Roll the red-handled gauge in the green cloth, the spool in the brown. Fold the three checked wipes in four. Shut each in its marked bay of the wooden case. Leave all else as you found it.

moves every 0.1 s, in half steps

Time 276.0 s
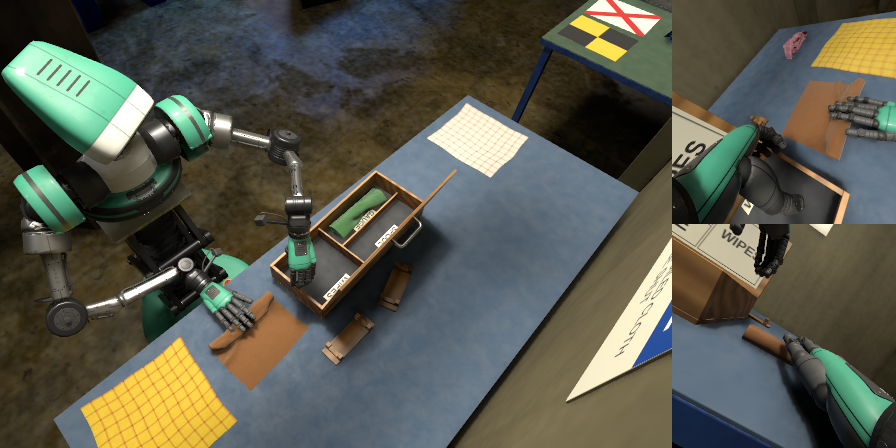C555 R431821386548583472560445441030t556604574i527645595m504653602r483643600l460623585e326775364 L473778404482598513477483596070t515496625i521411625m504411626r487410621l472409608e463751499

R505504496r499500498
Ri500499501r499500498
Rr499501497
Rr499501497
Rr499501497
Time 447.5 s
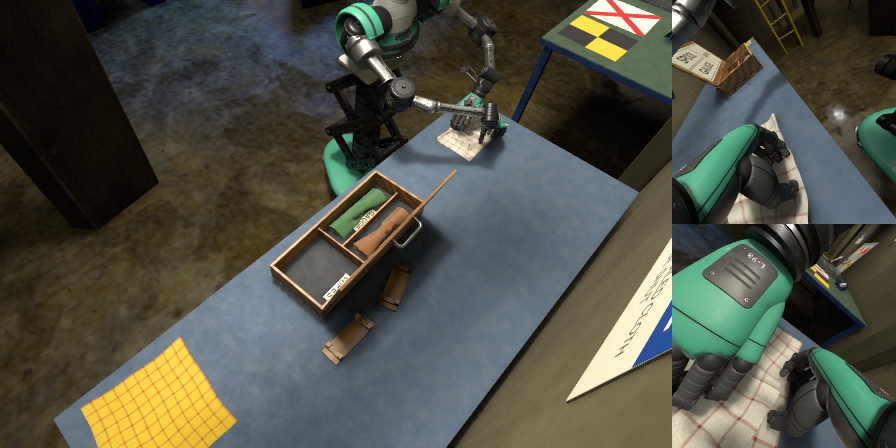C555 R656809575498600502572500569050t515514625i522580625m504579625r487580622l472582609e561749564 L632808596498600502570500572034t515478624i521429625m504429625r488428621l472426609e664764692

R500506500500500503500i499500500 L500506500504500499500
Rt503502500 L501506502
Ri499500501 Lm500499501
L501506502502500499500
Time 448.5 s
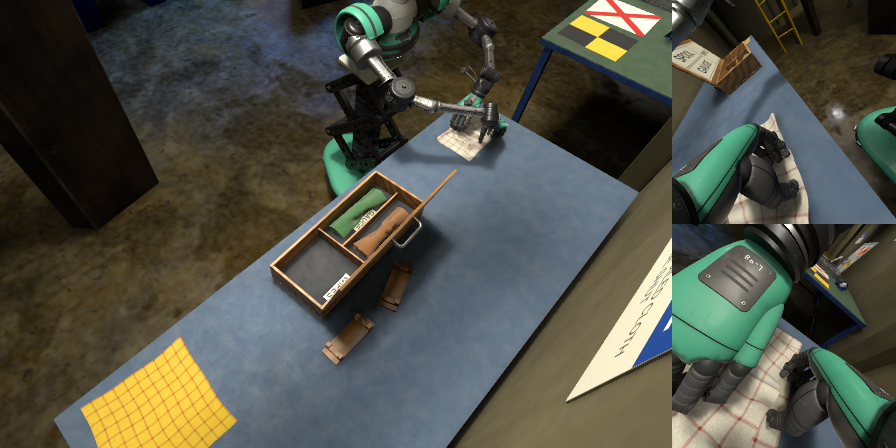C555 R656809575498600502572500569049t516515625i521579626m504579625r487579622l472582609e561749564 L632808596499600503570499572033t515477624i521429625m504429625r488428621l472426609e664764691

Rt499505500 L501508502l500505500
Rt500505500i500494500m500494500r500495500 Lt500495500i500505500m500505500r500504500l500505500
R497506497t500504500i500495500r500495500l500496500 L503508503t500496500i500505500m500499500r500504500l500505500
Rt500504500i500495500m500499500r500495500l500496500 Lt500496500i500505500m500499500r500504500l500505500
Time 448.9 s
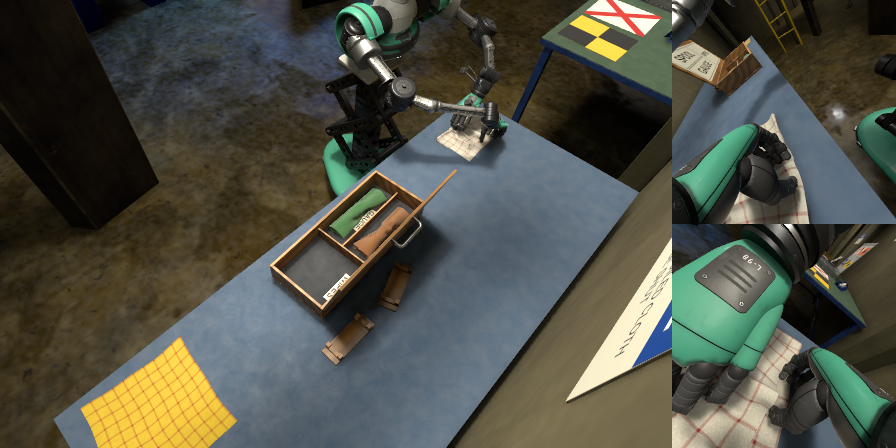C555 R657809576498600502572500569040t515521624i521574626m504577626r487573622l472578609e561749564 L631808595499600503570499572025t515472624i521434626m504431625r488433621l472433609e664764691

R496508495t500504500i500494500r500495500l500496500 Lt500496500i500506500r500504500l500505500
Rt500504500i500494500r500495500l500496500 Lt500495500i500505500r500504500l500505500
R497508497t500504500r500495500l500496500 L503506503t500495500i500502499r500504500l500505500
Rt500504500i500498499r500495500l500495500 Lt500495500r500504500l500505500
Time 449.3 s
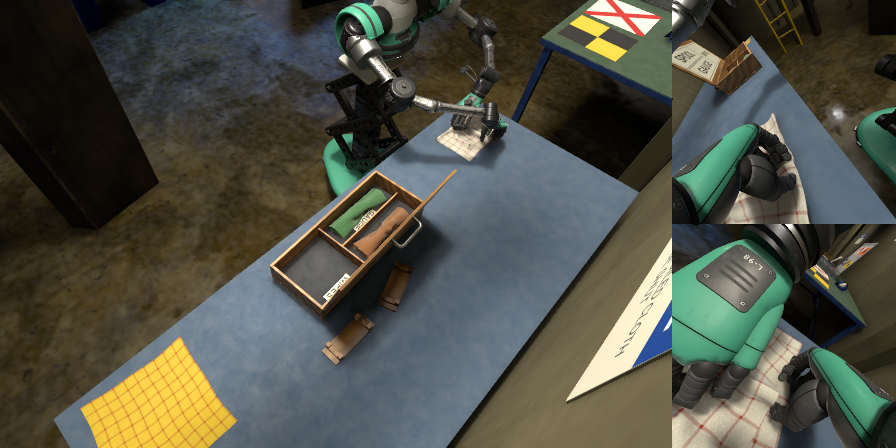C555 R657809576498600502572500569034t515525624i521572626m504577625r487567622l472572609e561749564 L631808596498600503570499572020t515468625i521436626m504430625r488437621l473439609e664764691

Rt500504500r500495500l500495500 Lt500495500r500504500l500505500
Rt500504500r500495500l500495500 Lt500495500r500505500l500505500
Rt500504500i500499500r500495500l500494500 Lt500494499r500505500l500505500
Rt500505500i501500500r500495500l500494500 L501508502t500493499r500505500l500505500
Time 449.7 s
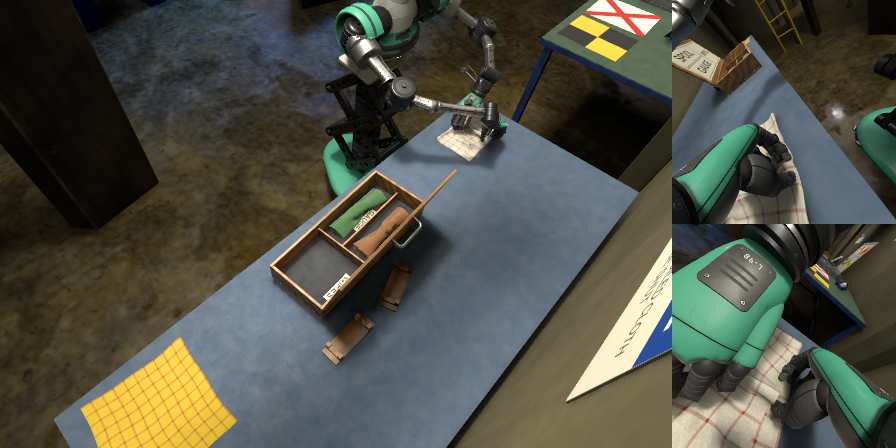C555 R657809576498600502572500569031t515528625i521572625m504577625r487561622l472566610e561749564 L632808596499600503570499572017t515465625i521436625m504429625r488442622l472445609e664764691

Rt500505500r500495500l500494500 Lt500493499r500505500l500505500
Rt500506500r500495500l501494500 L501506502t500497499r500503500
Rt500507499m500499500r500495500l501494500 Lt501485494i500507498m500504499r500494500l500489500
Rt500506498i499499500r500500501l500498500 Lt503471487i499515495m500508498r500494499
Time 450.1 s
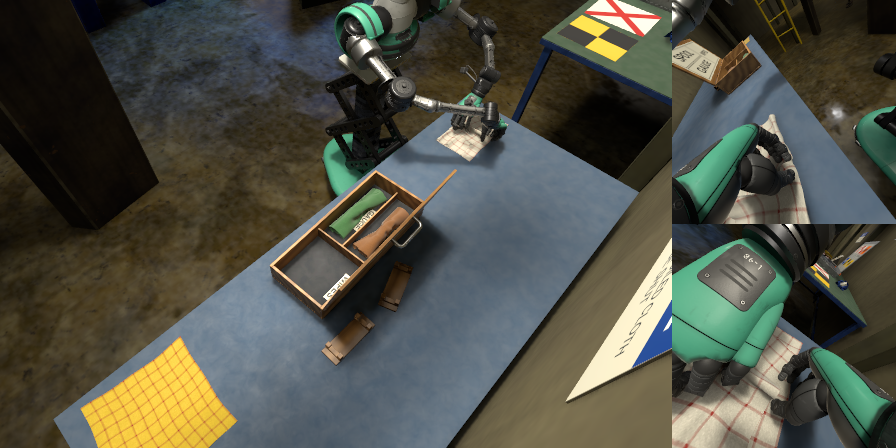C555 R656809575498600502572500569030t515530625i522572625m504578625r487555622l473558610e561749564 L632808596499600503570498572012t515460624i521437625m504430625r488445622l472448609e664764691

Rt501522493i499490498m500494499r500514500l500512500 Lt505462479i499521492m501512497
Rt503534484i499482495m500489497 Lt505470482
R499506498t505535481i499479494m500488497 L503504500
Rt503522487m500489498r500503500l500503499 Li498519492r500501500l500501500
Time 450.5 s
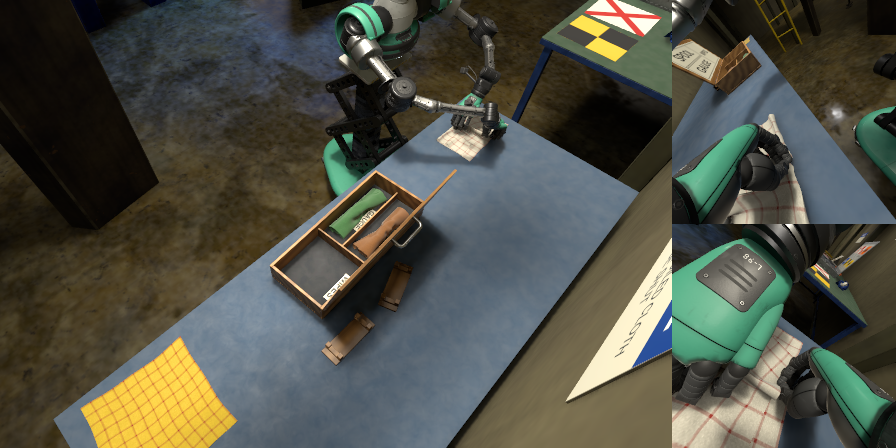C555 R657810576498600502572500569000t516556616i521562623m504570623r487568622l472569610e561749564 L632809596499600503570499572000t514447620i522440624m505437623r488439621l472437609e664764691

Rt499482509i500503502m500501502r500494500l500495500 L501506502t506476484
R499504498t499483509i500501502m500500503r500494500l500495500 Lm500506498
R500500500500500500500t499485508m500499502r500494500l500495500 L502500499500500500500
Rt499496503i500499501m500497501r500494500l500494500
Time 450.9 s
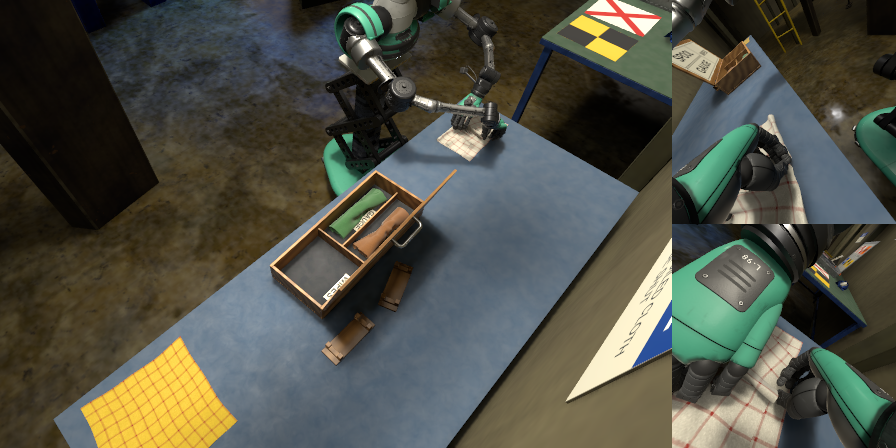C555 R656809575498600502572500569008t515542624i521562625m504567625r487562622l472565609e561749564 L631809596498600503570499572000t513447619i520440624m504437623r488440621l472438609e664764691

Rt500502501i500497501m500495500r500494500l500494500
Rt500504500m500495500r500494500l500494500
Rt500505500i500496500m500495500r500494500l500494500
Rt500504500i500494500m500495500r500494500l500494500
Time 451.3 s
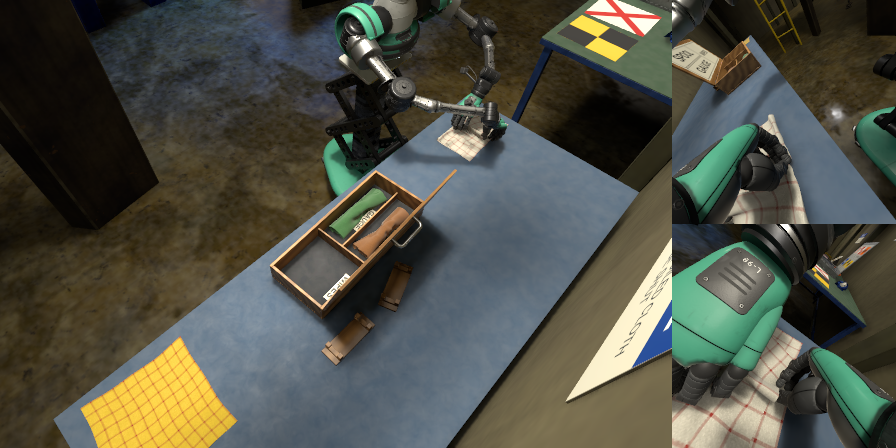C555 R657809576498600502572500569002t515544625i521560626m504562625r487555622l472558609e561749564 L632809596498600503570499572000t513447619i520440624m504437623r488440621l472438609e664764691

Rt500503500i500493500m500495500r500494499l500494500
Ri500493500m500495500r500494499l501494500
R500504497i500497499m500495500l501495500
R501500494m500495500
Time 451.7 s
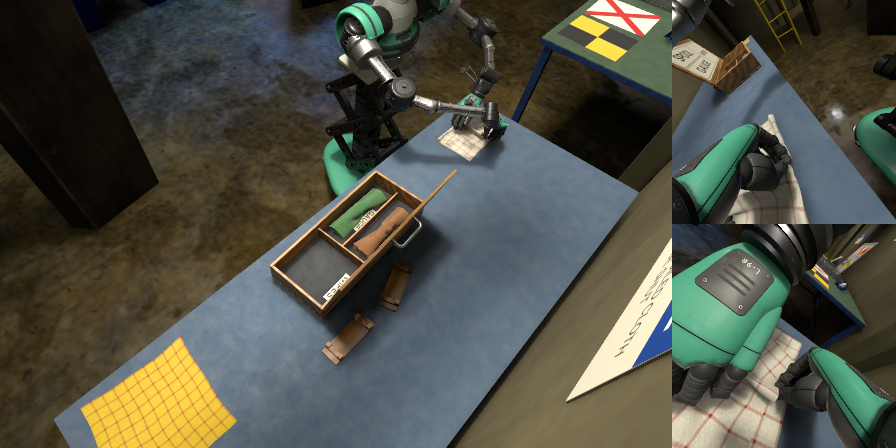C555 R657809576498600502572500569000t515546625i521557627m504556626r487548621l472551610e561749564 L632809596499600503570499572000t513447619i520440624m504437623r488440621l472438609e664764691

R502494493m500494499
R504488492m500494500
R505484496m500494499
Rt500504499i500497499m500496500
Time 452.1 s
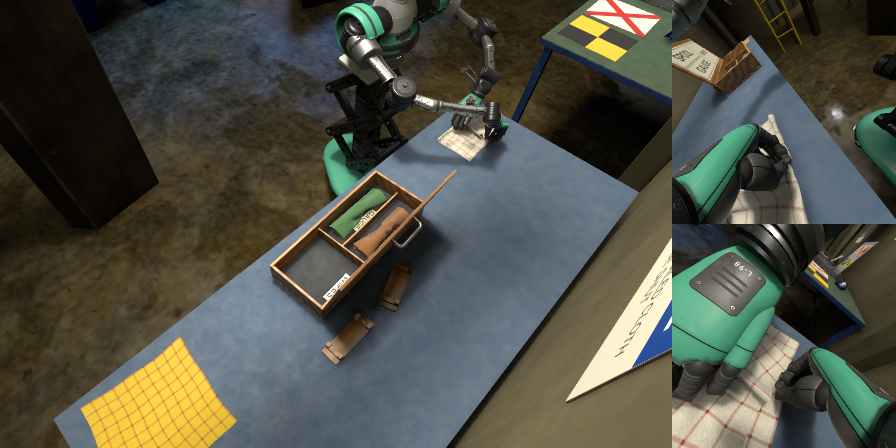C555 R657807574498600502572500569000t515545625i521557626m504551626r487547621l473549610e562748564 L632809596498600503570499572000t513447619i520441624m504437623r488440621l472438609e664764691

Rt502520492i499488496m501495497
Rt500502499i500497499m501500499r500502500l500501500
Rt500497499r500503500l500504500
Rt500496500r500504501l499505500 L500500500
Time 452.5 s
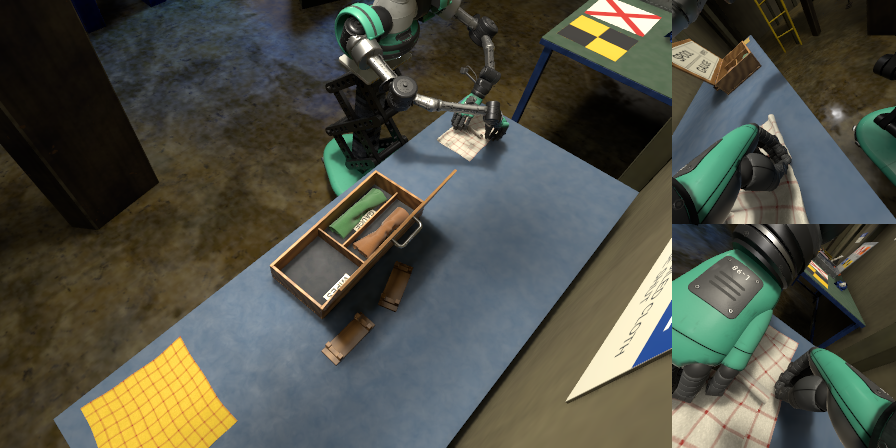C555 R657807574498600502572500569000t515545625i521556626m504551626r487549621l473550610e562747564 L632809596498600503570499572000t513447619i520441624m504437623r488440621l472438609e664764691

R502498499t500490501i500505501m499508501r500510502l497510502 L500498500
Rt499475502i500521502m499523503r499523503l497523503 L500494500
R502494499t500464500i500532500m500532501r499531501l501529501 L500488500
R502492499t500469499i500526499m500530499r501531498l502528498 L500482500i500518493
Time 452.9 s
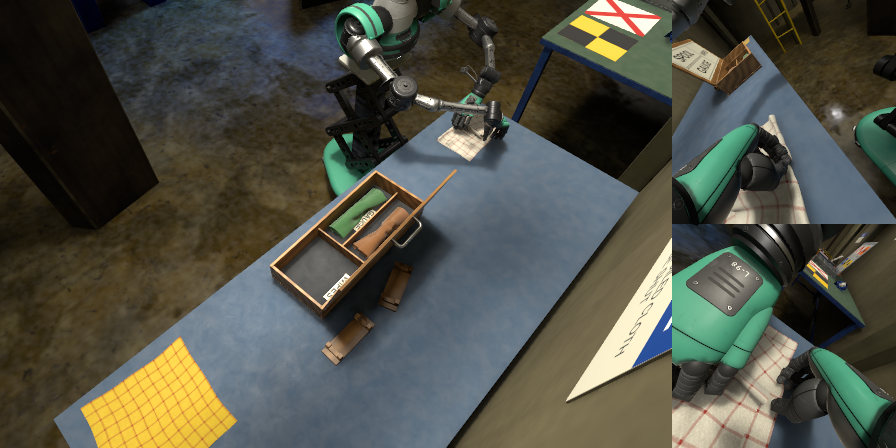C555 R658806574498600502572500569033t515523627i521573627m503570628r486570624l470573613e562747564 L632808596499600503570499572000t512446619i520441624m504437623r488440621l472438609e664764691

R502488499t500481498i500516498l502517496 L500476500
R502488499l501509497 L500472500
R503488497m500503499l500506498 L498472501t507481487l500501500
R503488497 L498472501t507481488
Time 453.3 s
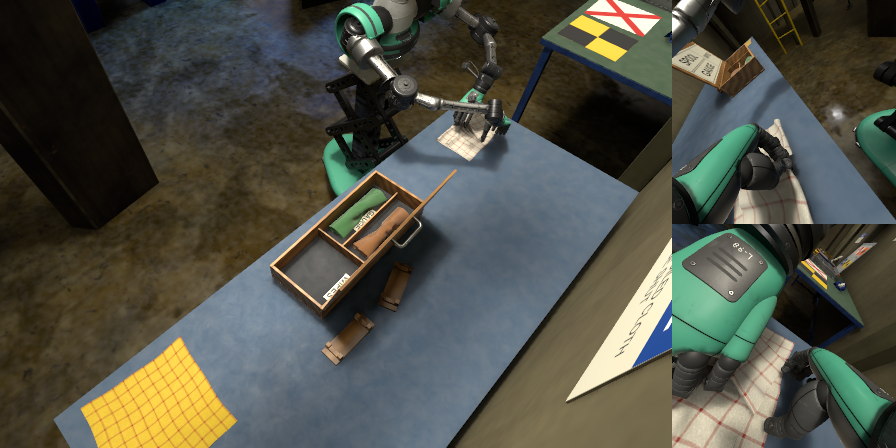C555 R658804574498600502572500569069t515505625i521589625m504589626r488590621l473587610e563746564 L632802596499600503570499572000t512442617i521449622m504435624r488440621l472438609e665762691

R503486497 L500470500
R503486497l500503499 L500470500
R503488497 L500470500i499511495m500509497r500501500
R502488499 L500472500
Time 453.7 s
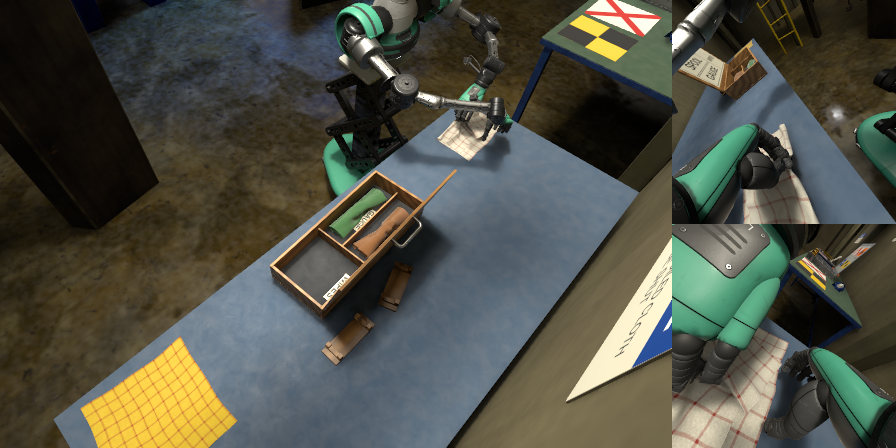C555 R659801573498600502572500569070t515504624i521589625m504589625r488590621l473590609e563745565 L632796596499600503570499572000t512441617i521449622m504435624r488441621l473439609e665760690

R502488499 L500474500l500501500
R500490497 L498478501t508481488
R502492499 L498482501
L500488500
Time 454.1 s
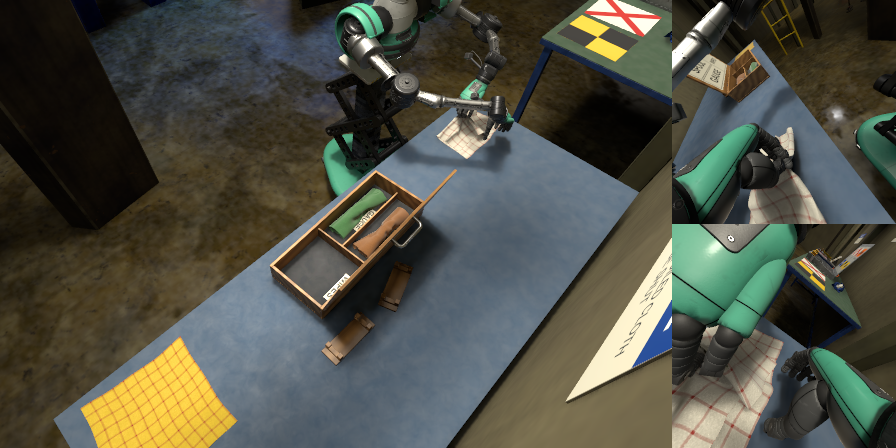C555 R659800573498600502572500569070t515504624i521589625m504589625r488590621l473591609e564744564 L632792596499600503570499572000t512441617i520449622m503435624r488441621l473440609e666759689

Lt508481487r500501500
hold
hold
Rt500505500i500495500m500495500r500494500l500495501
R498502501500502500500t500510500i500490500m500489500r500489500l500489501
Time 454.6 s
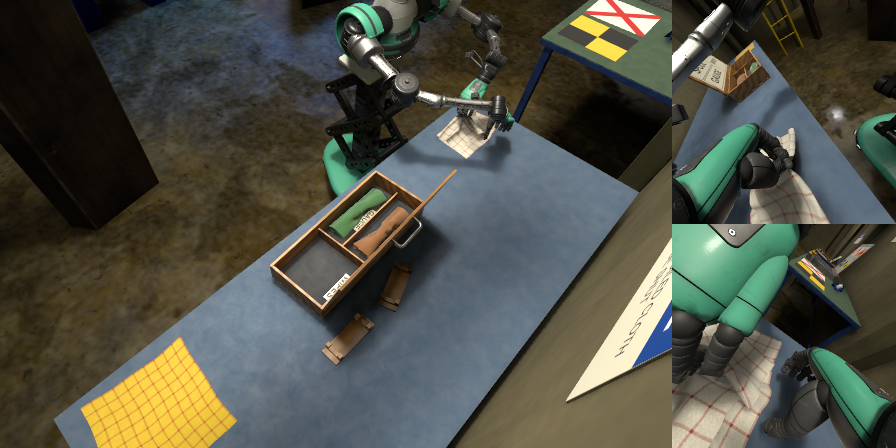C555 R659799573498600502572500569068t515505624i521588625m504588625r488589621l473590609e564744565 L632791596499600503570499572000t512441617i520449622m503435624r488442621l473440609e666759689

R497506503t500511500i500488500m500488500r500488500l500489500
R495510504500504500500t500511500i500490500m500490500r500494500
R494512505499506498500t500503500i500495500r500495500l499500499
R494514505499506498500t500503500i500497500l500498500
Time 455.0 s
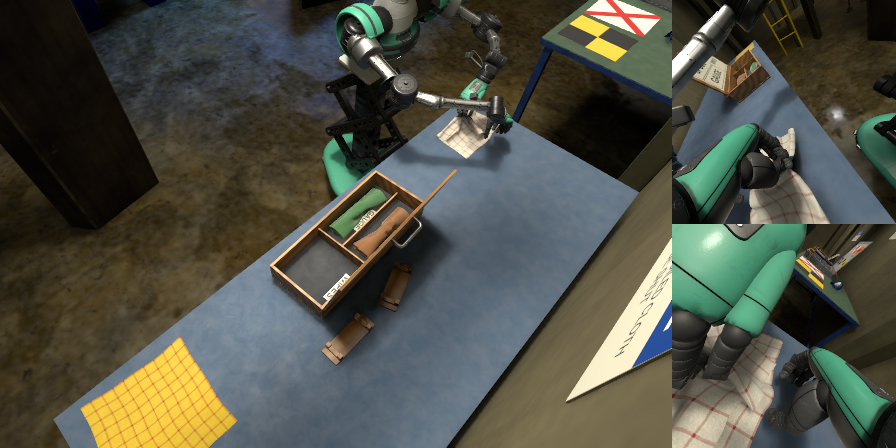C555 R659801573498600502574500567043t515517625i521576626m504575625r488578621l473579609e562745564 L632791596499600503570499572000t512441617i520449622m503435624r488442621l473440609e666759689

R494514505500508500500t500499500r500497500l500498500
R493514508500506500500t501507499i500495499m500498500
R495514507499506498500t500502500i500499500m500499500
R497516505t500506500i500498500m500498500
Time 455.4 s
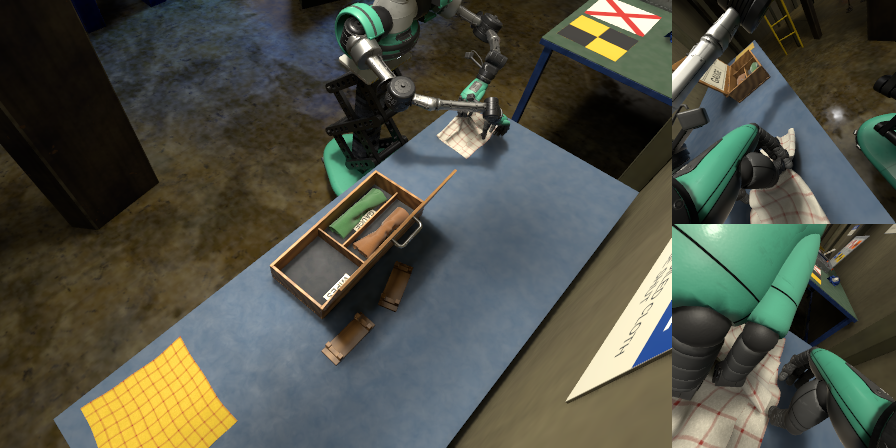C555 R658804575499600501577500564037t515520624i521572625m504574625r488575621l473577609e559747562 L632791596499600503570499572000t512441617i520449622m503435624r488442621l473440609e666759689

R498516504500502500500t500499500i500502500m500501500
R497516503t500499500
R497514503i500502500e499498498
R498512501e499498498
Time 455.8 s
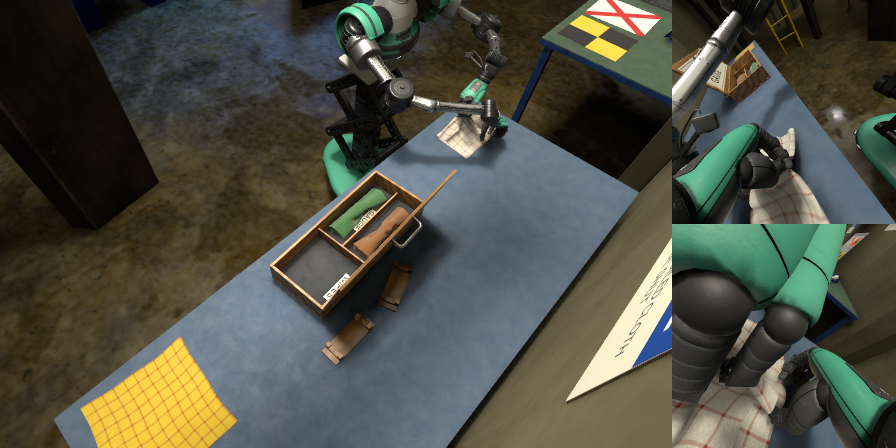C555 R657807575498600501578500563039t515520624i521574625m504574625r488575621l473577609e559748562 L632791596499600503570499572000t512441617i520449622m503435624r488442621l473440609e666759689

R498506501
R498506501
hold
hold
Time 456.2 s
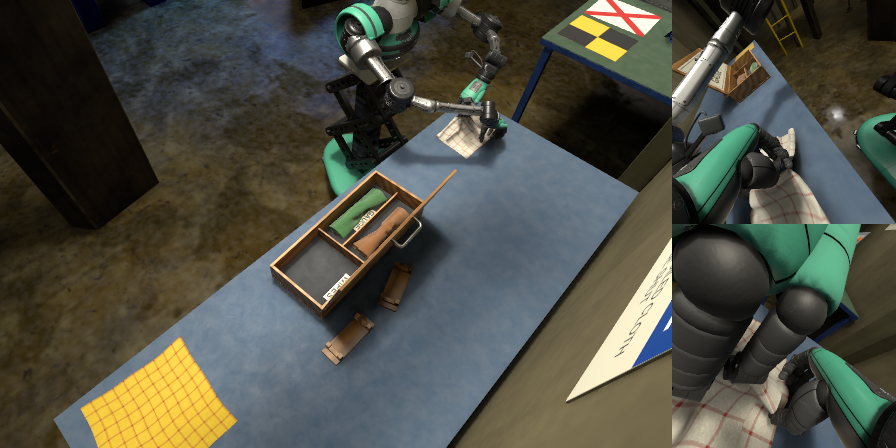C555 R657809575498600501578500563040t515520624i521574625m504574625r488575621l473577609e559748562 L632791596499600503570499572000t512441617i520449622m503435624r488442621l473440609e666759689

hold
hold
R500504500
R500506500
R500506500
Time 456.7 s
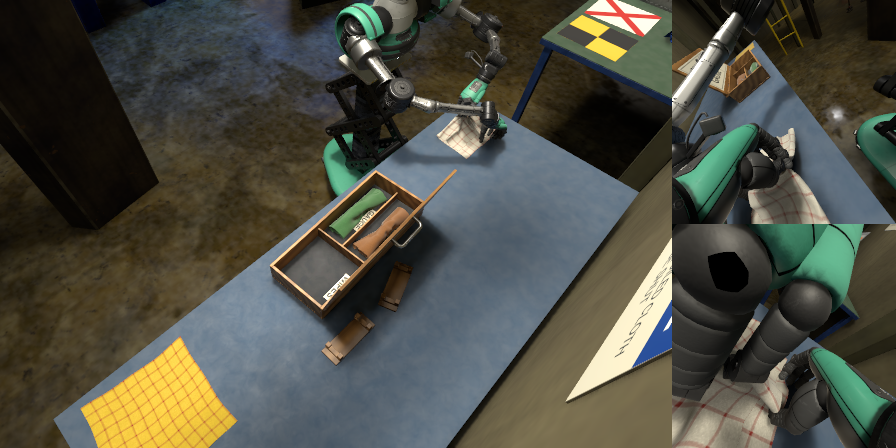C555 R657809575499600501578500563040t515519624i521574625m504574625r488575621l473577609e559748562 L632791596499600503570498572000t512441617i520449622m503435624r488442621l473440609e666759689

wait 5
Rt500503500i500497500m500497500r500497500l500497500
R500502500t500505500i500496500m500495500r500495500l500495500
Rl500495500
Rt500505500i500495500m500495500r500496500l500495500
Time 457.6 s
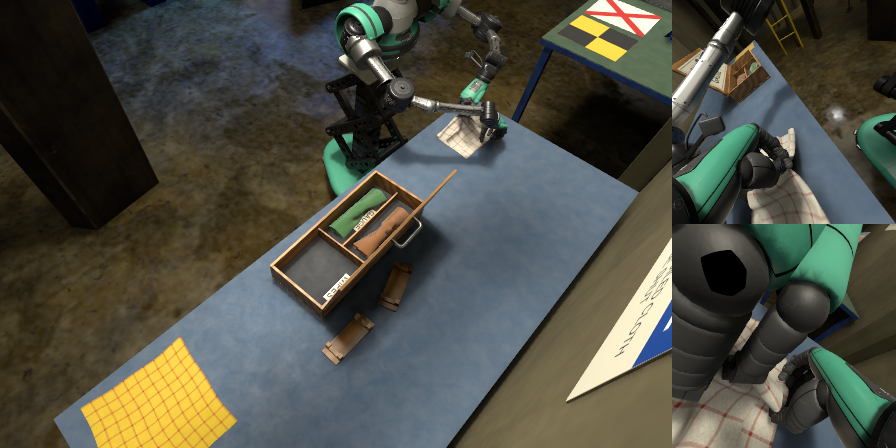C555 R657809575499600501578500563035t515521625i521572625m504570625r488571621l473572609e559748563 L632791596499600503570499572000t512441617i520449622m503435624r488442621l473440609e666759689

Rt500505500i500495500m500495500r500496500l500495500
R497502500t500505500i500495500m500495500r500496500l500495500
Rt500506500i500494500m500495500r500496500l500495500
Rt500506500i500494500m500495500r500496500l500495500
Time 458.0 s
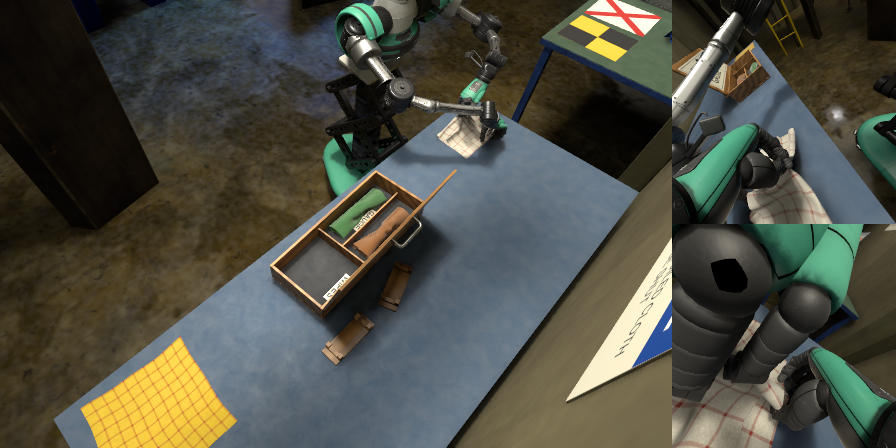C555 R657809575499600501578500563025t515526625i521569626m504564625r488566621l472566609e559748562 L632791596499600503570499572000t512441617i520449622m503435624r488442621l473440609e666759689

Rt500506500i500493500m500495500r500496500l500495500
Rt500506499i500492499m500495500r500496500l500495500
R499502498t500506500i500491499m500495500r500496500l500495500
Rt500505500i500491499m500495500r500496500l500495500
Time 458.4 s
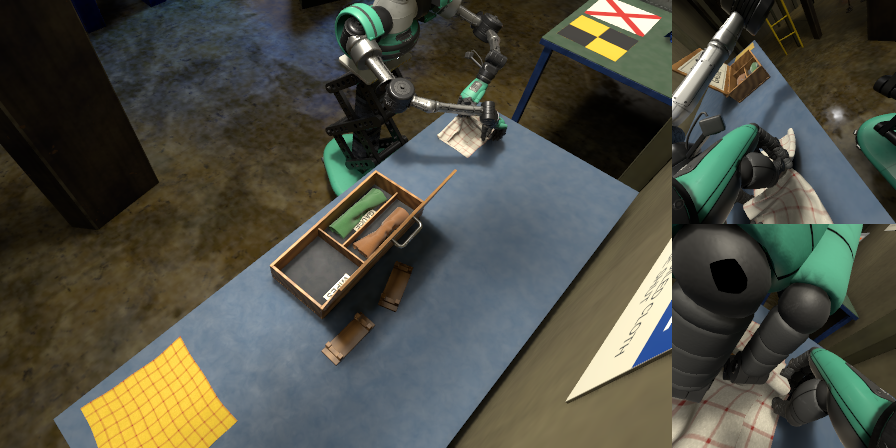C555 R657809575499600502578500563013t515532625i521562626m504558625r488561621l472560609e559748562 L632791596499600503570499572000t512441617i520449622m503435624r488442621l473440609e666759689

R499502498t500504500m500495500r500496500l500495500
Rt500506500i499493500m500495500r500496500l500495500
Rt500506500i499493500m500495500r500496500l500495500
Rt500507499i500492499m500494499r500496500l500495500
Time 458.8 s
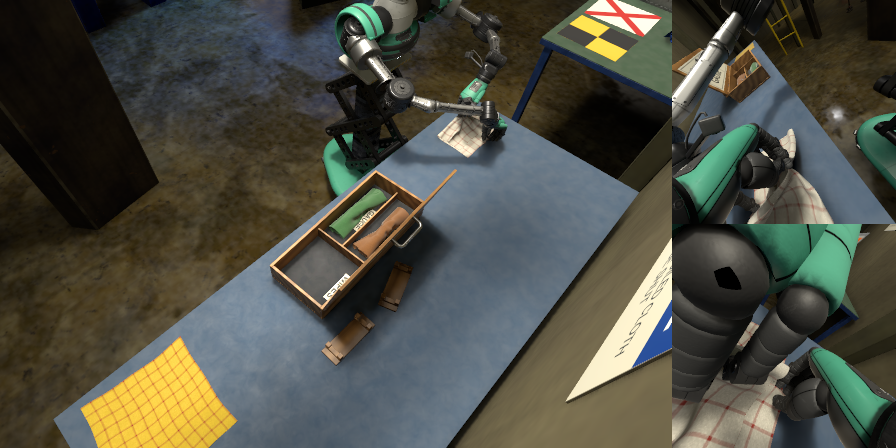C555 R657809575499600501578500563004t515536625i521557627m504552626r488556621l472554609e559748562 L632791596499600503570499572000t512441617i520449622m503435624r488442621l473440609e666759689

Rt500508499i500490498m500494500r500496500l501495500
Rt500509499i500492498r500496500
Rt500514495i499493497m501497498r500493500
Rt502530487i498485493m501492495l500499500
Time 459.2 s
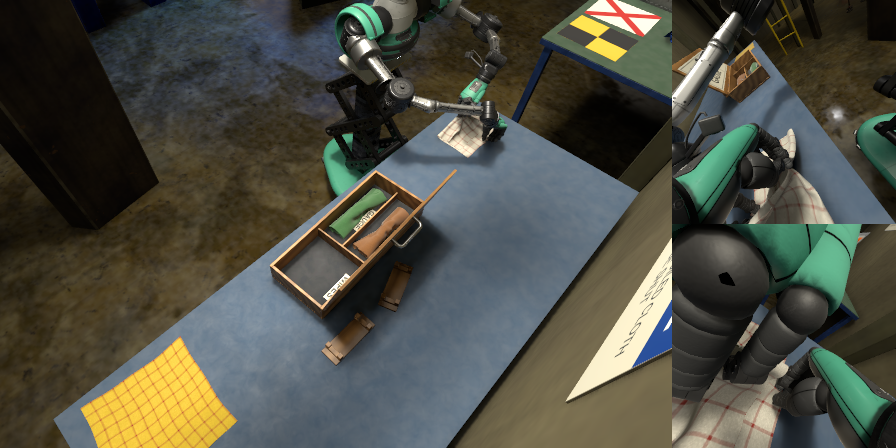C555 R657809575499600501578500563000t515538626i521552626m504550626r488550622l473550609e559748562 L632791596499600503570499572000t512441617i520449622m503435624r488442621l473440609e666759689

Rt505543477i497477489m502488493
Rt506543476i498475488m501488493
R500500500
Rm503491495
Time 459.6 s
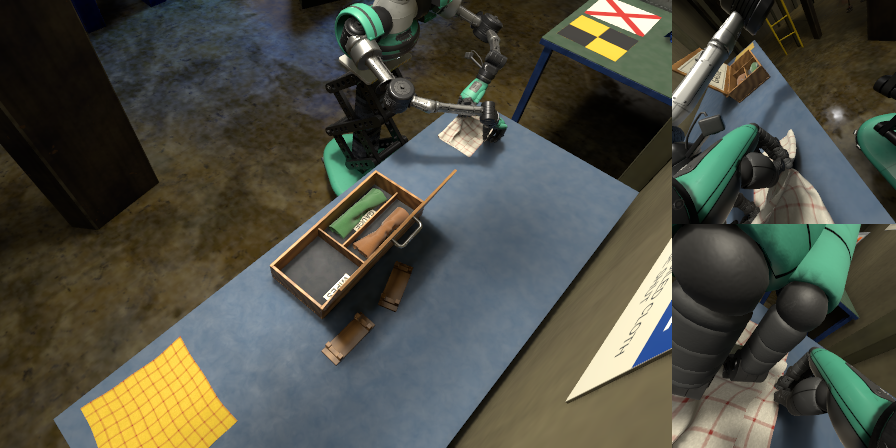C555 R657809575499600501578500563000t516542625i522552626m506548625r488547621l472549609e559748562 L632791596499600503570498572000t512441617i520449622m503435624r488442621l473440609e666759689

Rm500489494
R500502503
hold
hold
hold
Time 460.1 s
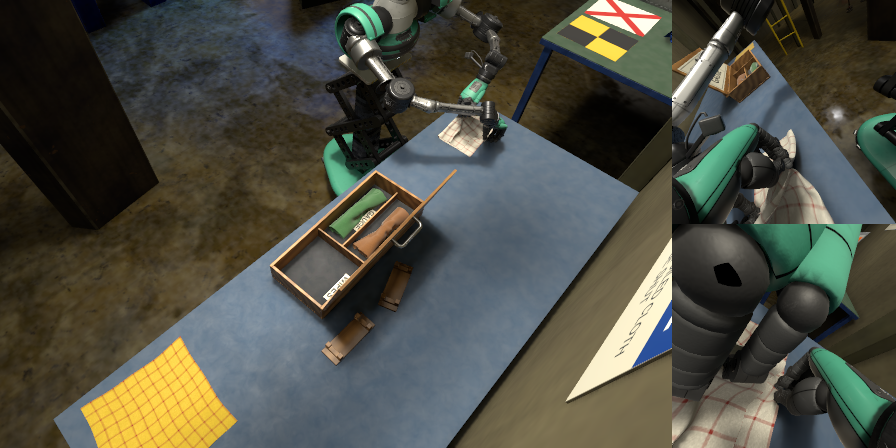C555 R657809575499600501578500563000t516542625i522552626m505546624r488547621l472549609e559748562 L632791596499600503570498572000t512441617i520449622m503435624r488442621l473440609e666759689

Rt505541476
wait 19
R500498500 L501496502
R500492500 L501494502
R500482497 L504488505498500501500
R501472494500498500500 L507484505
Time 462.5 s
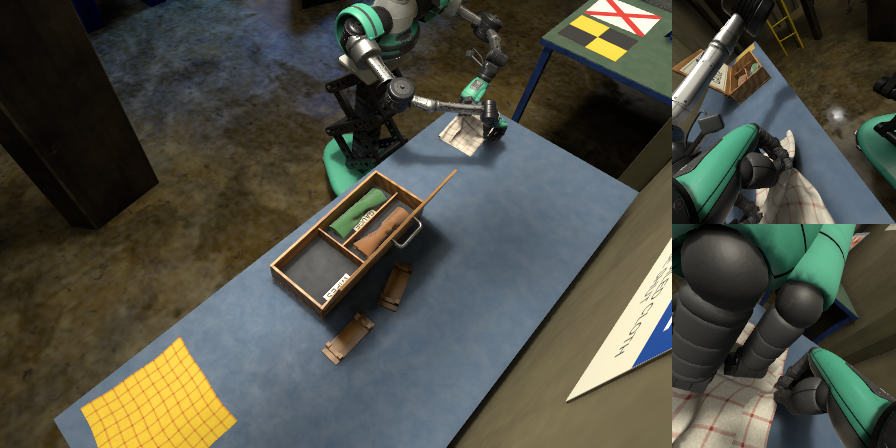C555 R657807575498600501578500563000t516542625i522552626m505546624r488547621l472549609e559748562 L632790596498600503570499572000t512441617i520449622m503435624r488442621l473440609e666759690

R502464493 L507478505
R502458493500496500500 L505474503498500501500
R501458492 L501472502
R501458492500496500500 L500474500
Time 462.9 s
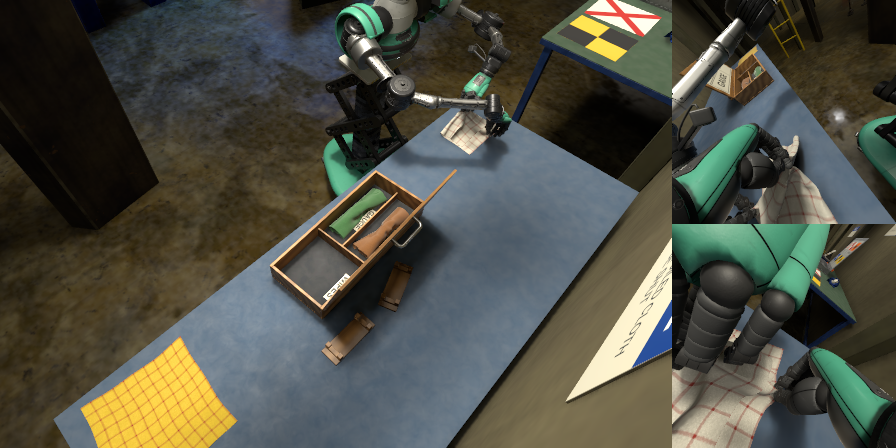C555 R657799573498600501576501565000t516542625i522552626m505546624r488547621l472549609e560745562 L633785597498600502570500572000t512441617i520449622m503435624r488442621l473440609e667757690

R501458492 L500474500
R502458493500498500500 L500472500
R502458493500498500500 L500472500
R502456493500496500500e504474499 L500472500
